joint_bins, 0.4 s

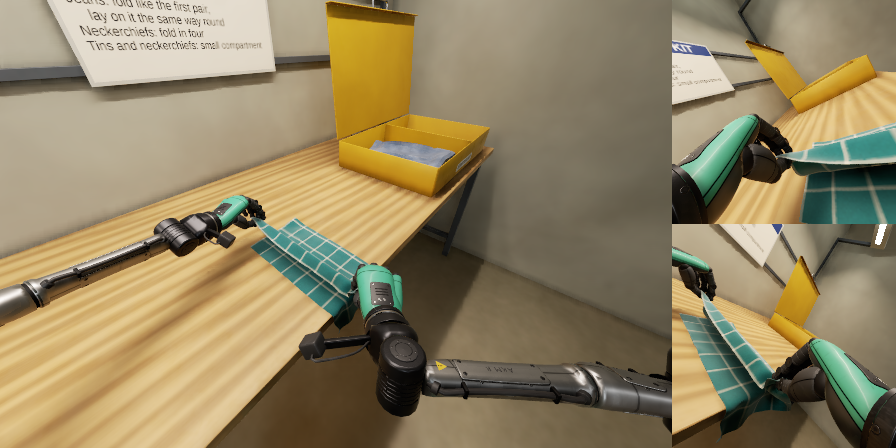R joints 61 43 -87 132 -17 -87 95, 475 -48 894, 57 9 -81, 82 -8 57, 0, tips 14 44 124, 25 49 125, 4 51 127, -13 47 122, -28 49 110. L joints 72 52 -78 78 50 -2 33, 711 214 895, 54 -34 -77, -74 25 -62, 0, tips 15 -44 122, 21 -57 125, 4 -57 124, -13 -53 122, -28 -54 109. Torso joints 226. Base. Head 0 28. Camera 156 0 1291, 80 0 -59, 0 -100 0

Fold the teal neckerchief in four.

117 117 116 120 100 121 135 0 128 128 128 128 128 128 128 128 128 128 128 128 128 128 128 127 134 115 128 128 143 127 1 128 128 128 128 128 128 128 128 128 128 128 128 128 128 128 128 128 128 128 128 128
